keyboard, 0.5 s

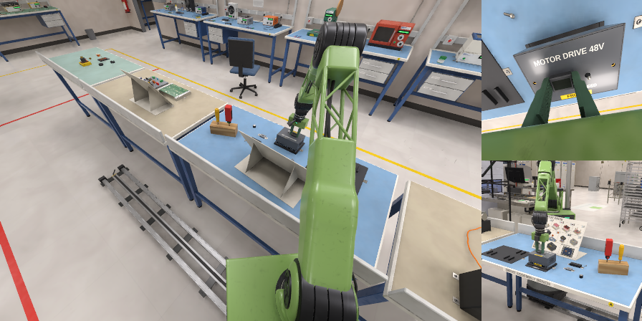R 352 766 928, -1 100 0, -79 0 62, 35. Base. Camera 852, 0 74 68, 100 0 0

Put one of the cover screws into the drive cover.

> r4 z13
